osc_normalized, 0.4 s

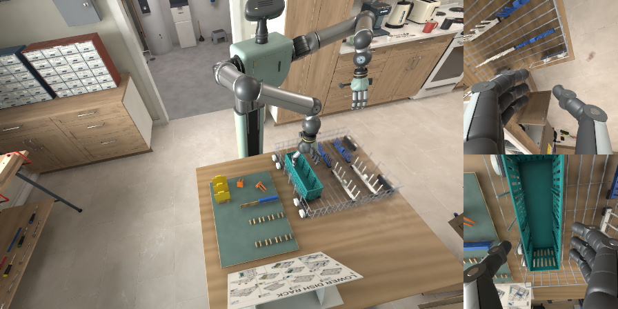R 572 -52 168, 9 -1 -100, 22 97 1, 89, tips 0 -54 145, 23 52 146, 0 52 146, -23 52 147. L 470 342 301, 28 1 -96, -73 64 -21, 35, tips 0 27 145, 23 -26 146, 0 -26 146, -23 -26 147. Base. Camera 1046 -604 1014, -63 22 -75, 43 90 -10

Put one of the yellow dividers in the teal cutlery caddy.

[0.000, -0.001, 0.000, 0.001, 0.000, 0.000, -0.42, 0.000, 0.000, 0.000, 0.000, 0.000, 0.000, 0.000, 0.000, 0.000, 0.000, 0.000, 0.000, 0.001, -0.001, 0.000, 0.000, 0.000, 0.000, 0.43, 0.000, 0.000, 0.000, 0.000, 0.000, 0.000, 0.000, 0.000, 0.000, 0.000, 0.000, 0.000, 0.052, 0.407, -0.201]
